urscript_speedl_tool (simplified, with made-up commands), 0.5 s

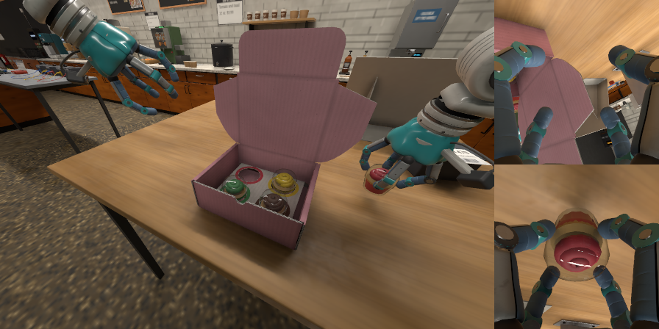R 287 219 270, -2 97 25, -74 -19 65, 52, tips 0 -33 123, 33 0 123, 0 32 123, -32 0 123. L -180 80 373, 51 77 39, -74 15 66, 74, tips 0 44 123, 43 0 123, 0 -43 123, -43 0 123. Base. Head 5 36. Camera 1151, 0 58 81, 100 0 0

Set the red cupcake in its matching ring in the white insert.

right: speedl(in_tool([0.157, 0.046, -0.120, 0.08, -0.07, 0.40]), a=5)
right: rq_move(180)
right: set_thumb([0.000, 0.000, 0.000])
right: set_index([0.000, 0.000, 0.000])
right: set_middle([0.000, 0.000, 0.000])
right: set_ring([0.000, 0.000, 0.000])
left: speedl(in_tool([0.000, 0.001, 0.000, 0.00, 0.00, 0.00]), a=5)
left: rq_move(105)
left: set_thumb([0.000, 0.000, 0.000])
left: set_index([0.000, 0.000, 0.000])
left: set_middle([0.000, 0.000, 0.000])
left: set_ring([0.000, 0.000, 0.000])
set_base([0.000, 0.000, 0.000])
set_head([0.00, 0.00])
